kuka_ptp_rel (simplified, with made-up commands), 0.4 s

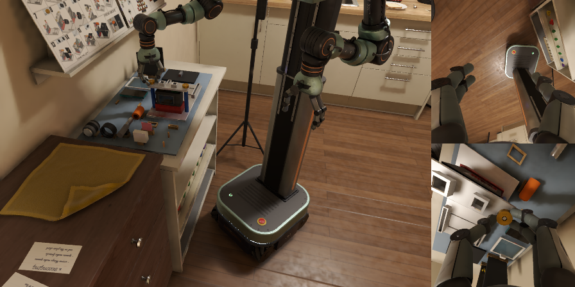R joints -3 29 94 29 -90 20, 401 -399 160, 0 0 -100, 95 -32 0, 21, tips 0 -19 146, 12 20 147, -12 18 146. L joints -28 8 139 7 -110 96, 252 252 254, 0 0 -100, 0 -100 0, 100, tips 0 60 146, 12 -58 147, -12 -58 147. Torso joints 932. Base. Camera 992 671 789, -52 -57 -63, -75 66 2

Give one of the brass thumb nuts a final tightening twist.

R: PTP_REL {A1 -0.32, A2 0.12, A3 0.25, A4 0.25, A5 0.44, A6 22.09}
R: GRIP(0.2)
R: SET_thumb({thumb_x 0.0, thumb_y 28.0, thumb_z -17.3})
R: SET_index({index_x 0.0, index_y -23.2, index_z -11.5})
R: SET_middle({middle_x 0.0, middle_y -22.4, middle_z -10.6})
L: PTP_REL {A1 -0.04, A2 -0.11, A3 0.05, A4 -0.12, A5 -0.01, A6 -0.09}
L: GRIP(100.4)
